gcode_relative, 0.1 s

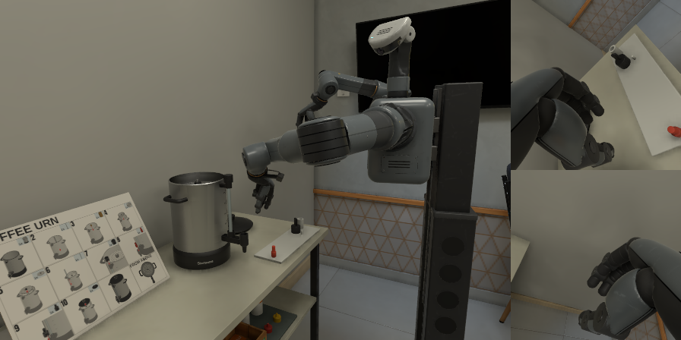R 400 -338 397, 1 0 -100, 87 -50 1, 30, tips 16 23 124, 26 70 125, 6 70 125, -13 40 66. L 467 123 186, 23 -2 -97, 6 100 0, 36, tips 17 -21 124, 26 -73 125, 6 -73 124, -13 -40 67. Base. Camera 116 1163 539, 33 -92 -20, -94 -33 -3

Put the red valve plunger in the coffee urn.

T1 G91 G1 X0.0 Y0.0 Z0.0 A0.0 B0.0 C0.0 S30.7
T2 G91 G1 X-7.4 Y4.0 Z-22.1 A-0.3 B-0.9 C-6.5 S36.0
